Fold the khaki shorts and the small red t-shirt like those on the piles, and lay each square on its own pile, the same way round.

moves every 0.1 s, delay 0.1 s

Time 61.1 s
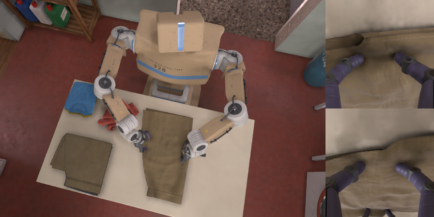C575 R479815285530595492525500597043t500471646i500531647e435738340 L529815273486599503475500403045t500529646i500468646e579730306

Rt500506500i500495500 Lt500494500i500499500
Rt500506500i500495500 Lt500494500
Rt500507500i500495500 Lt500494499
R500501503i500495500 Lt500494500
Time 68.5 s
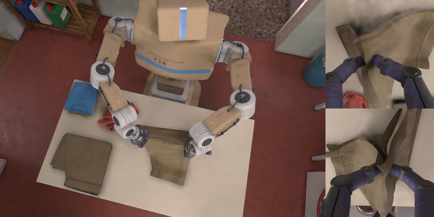C575 R479780285530595492525500597004t500496643i500517644e439710343 L529780272486599503475499403002t500496643i500477645e577705309

R499480503e505483500 L500480502e495484500
R499478502e505481500 L500478502e495483500
R499478502e505480500 L500477502e495482500
R500478503i500464480e505481500 L500477502e495481500
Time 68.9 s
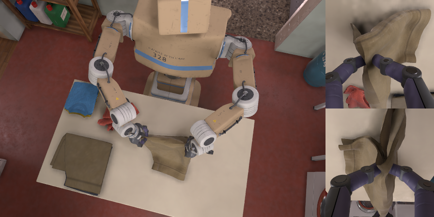C575 R479770285530595492525500597004t500496643i500517644e440699343 L529770272486599503475499403002t500496643i500477645e577694310

R500478503e505481500 L500478502e495482500
R499481503e504482499 L501481502e495484499
R499488503e503488499 L500488503e496490499
R499493503 L500493503e496495500
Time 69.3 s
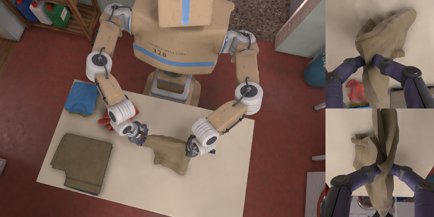C575 R479762285530595492525500597004t500496643i500517644e441691343 L529762272486599503475499403002t500496643i500477645e576687309

Le496501500
R500498503
hold
hold
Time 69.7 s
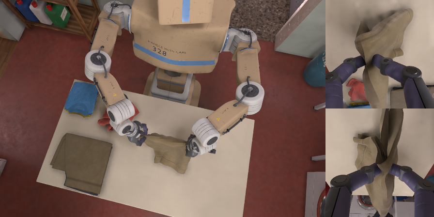C575 R479762285530595493525500597004t500496643i500517644e440691343 L529761272486599503475499403002t500496643i500477645e577687309

hold
hold
hold
hold
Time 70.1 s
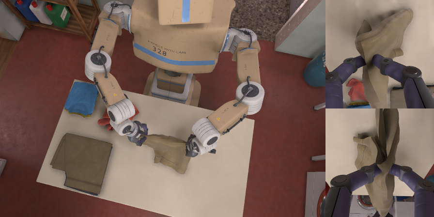C575 R479762285530595492525500597004t500496643i500517644e441690343 L529761272486599503475499403002t500496643i500477645e577687309

hold
hold
hold
R499491503499500500500 L501491503498500500500
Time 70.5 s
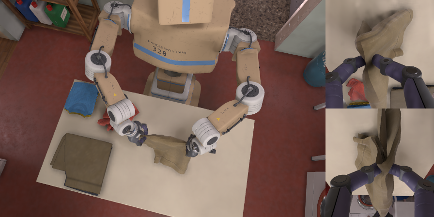C575 R479762285530595492525500597004t500496643i500517644e441690343 L529761272486599503475499403002t500496643i500477645e577687309

R500483504498500500500 L501483504496500500500e503487504
R500476506497500501500e495484506 L501476505495500500500e505478508
R500471507496500501500e495480507 L500471506494500500500e505474510
R500469506495500501500e496479508 L500468506494499500500e505473512
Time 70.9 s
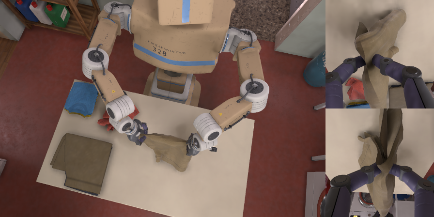C575 R479754286529595489525504597004t500496643i500517644e437684346 L530754273486599497475493403002t500496643i500477645e581678312

R500469505495500501500e499479509 L501468505494499500500e504473514
R500469505496500501500 L501469504493500500500e503476514
R500468505496499501500 L501468504493500500500e502477515
R500468505496499500500 L501468504493500500500e502480514
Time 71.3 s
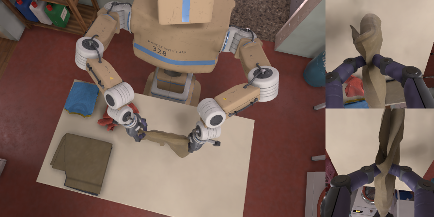C575 R480743287527595483525510596004t500496643i500517644e436677349 L530742274486598488476485404003t500496643i500477645e583669317

R500470505496500500500e503482510 L500469505494500500500e501484512
R500474504497500501500t500524485e504483510 L500474505495500500500e500488510
R500481503497500501500 L500481504496500500500
R500489503i500464480 L501489502
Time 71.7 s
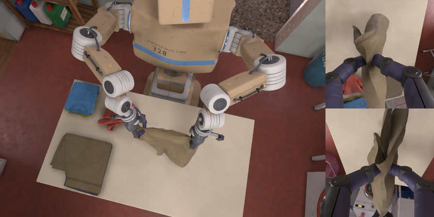C575 R480729288526594477524516596004t500496643i500517644e437668354 L530729275485596478476475406003t500496643i500477645e585661323

hold
Ri500463479
hold
Rt500525484
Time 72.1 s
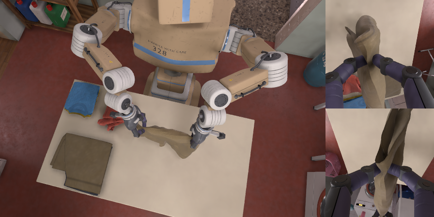C575 R480728288526594476524517595004t500496644i500517644e437667354 L530728275485596477476474406003t500496643i500477645e585660324

hold
L500498502
hold
hold
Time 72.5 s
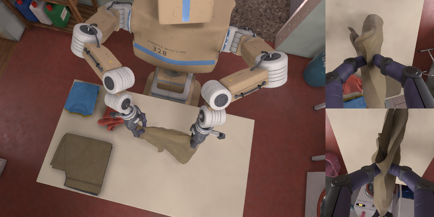C575 R480728288526594476524517595004t500496644i500517644e437667354 L530728275485596477476474406003t500496643i500477645e585660324

hold
hold
hold
hold
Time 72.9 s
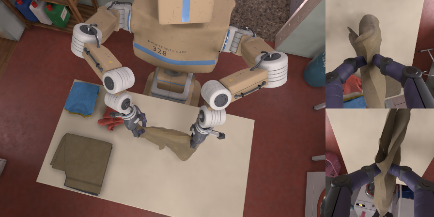C575 R480728288526594476524517595004t500496644i500517644e437667354 L530728275485596477476474406003t500496643i500477645e585660324

hold
hold
hold
hold
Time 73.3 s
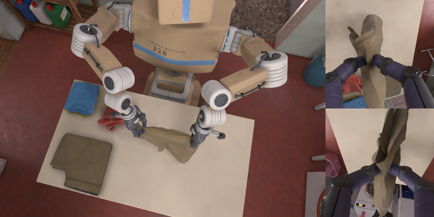C575 R480728288526594476524517595004t500496644i500517644e437667354 L530728275485596477476474406003t500496643i500477645e585660324

hold
hold
hold
hold
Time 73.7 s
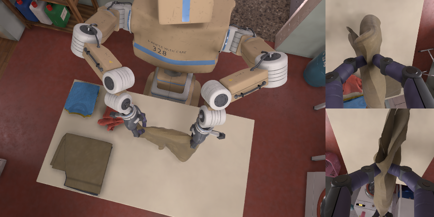C575 R480728288526594476524517595004t500496644i500517644e437667354 L530728275485596477476474406003t500496643i500477645e585660324

hold
hold
hold
hold
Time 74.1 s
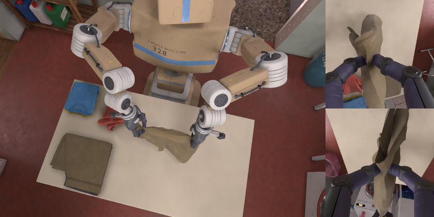C575 R480728288526594476524517595004t500496644i500517644e437667354 L530728275485596477476474406003t500496643i500477645e585660324

hold
hold
hold
hold
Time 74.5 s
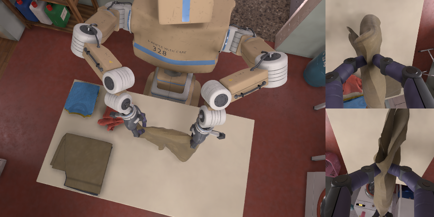C575 R480728288526594476524517595004t500496644i500517644e437667354 L530728275485596477476474406003t500496643i500477645e585660324

hold
hold
hold
hold
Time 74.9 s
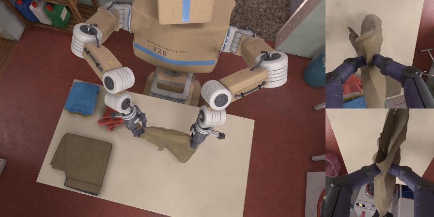C575 R480728288526594476524517595004t500496644i500517644e437667354 L530728275485596477476474406003t500496643i500477645e585660324

hold
hold
hold
hold
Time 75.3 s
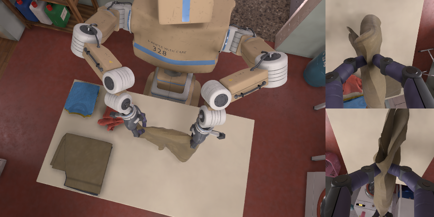C575 R480728288526594476524517595004t500496644i500517644e437667354 L530728275485596477476474406003t500496643i500477645e585660324

hold
hold
hold
hold
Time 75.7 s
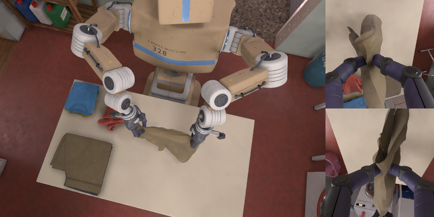C575 R480728288526594476524517595004t500496644i500517644e437667354 L530728275485596477476474406003t500496643i500477645e585660324

hold
hold
hold
hold
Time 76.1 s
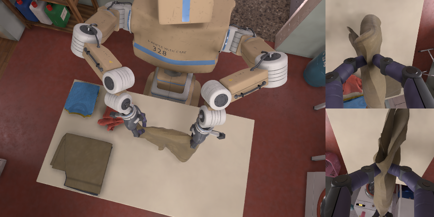C575 R480728288526594476524517595004t500496644i500517644e437667354 L530728275485596477476474406003t500496643i500477645e585660324

hold
hold
hold
hold
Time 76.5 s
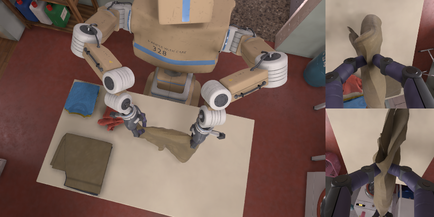C575 R480728288526594476524517595004t500496644i500517644e437667354 L530728275485596477476474406003t500496643i500477645e585660324

hold
hold
hold
B499498500
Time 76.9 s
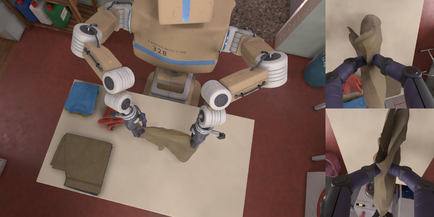C575 R480728288526594476524517595004t500496644i500517644e437667354 L530728275485596477476474406003t500496643i500477645e585660324

B496490500
B492480500
B489470500
B485461499
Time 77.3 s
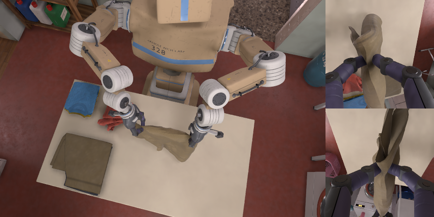C575 R476728291526594477524517595004t500496644i500517644e429667360 L526728278485596478476474406003t500496643i500477645e578660329

B482455499
B479449500
B479447500
B479446500
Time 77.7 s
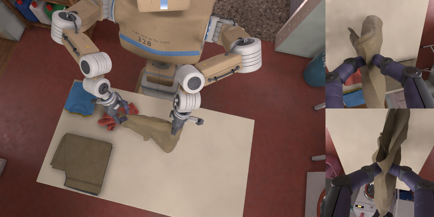C575 R459728303526594476524517595004t500496644i500517644e416667369 L509727290485596477476474406003t500496643i500477645e564660339

B479447500
B481452500
R501499501 B483456499
B486464499
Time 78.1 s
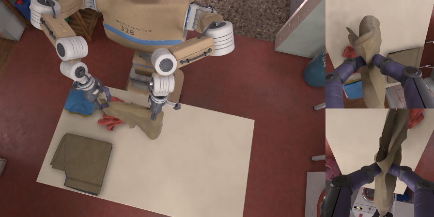C575 R439728317526594476524517595004t500496644i500517644e397667383 L489728304485596477476474406003t500496643i500477645e545660353

B489473500
B493483500
B497493500
B500493500
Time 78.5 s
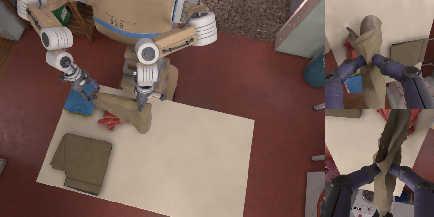C575 R428728325526594476525517595004t500496644i500517644e386668391 L478727312485596477476474406003t500496643i500477645e534660360

B500486500
B500476500
B500466500
B500457500
